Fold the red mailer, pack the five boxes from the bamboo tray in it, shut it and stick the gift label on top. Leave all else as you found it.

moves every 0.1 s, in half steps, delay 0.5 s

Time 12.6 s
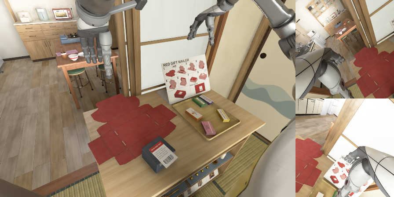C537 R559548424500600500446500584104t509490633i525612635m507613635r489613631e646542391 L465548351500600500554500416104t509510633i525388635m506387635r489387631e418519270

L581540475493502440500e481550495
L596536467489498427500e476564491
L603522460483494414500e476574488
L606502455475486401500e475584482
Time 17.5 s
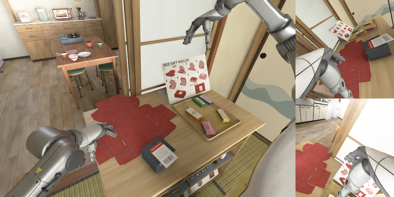C537 R553552417490599487443505582104t509490633i525612635m507613635r489613631e646545392 L454630338508599515451517414104t509510633i525388635m506387635r489387631e415594225

R470476424412506544500e517570489
R480456438401512543500e520572485
R492444463389516541500e525578478
R505432491380518539500e526578474
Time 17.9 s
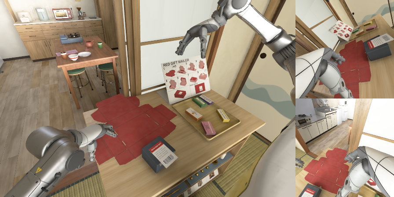C537 R541556398466579449436520574104t509490633i525612635m506613635r489613631e649556391 L454629338508599515451517414104t509510633i525388635m506387635r489387631e415594225

R518428524374520536500e531572467
R527434555369522530500e531564465
R532444578366520525500e531550465
R535462594367516518500e531536467
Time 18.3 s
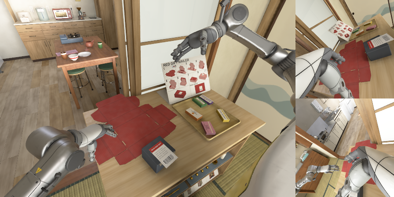C537 R536548385448530420432541560104t509490633i525612635m506613635r489613631e652566389 L454630338508599515451517414104t509510633i525388635m506387635r489387631e415594225

R530482603366510512500e528522471
R524508604368506508500e525510476
R515534599369504502500e521500481
R508562590370502498500e525492480
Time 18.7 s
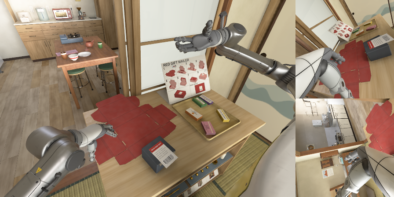C537 R540530395439442446425564516104t509490633i525612635m506613635r489613631e660581381 L454630338508599515451517414104t509510633i525388635m506387635r489387631e415594225

R501590575372502493500e518492485
R495618559371502489500e520488485
R492640542372502485500
R491662524373502479500
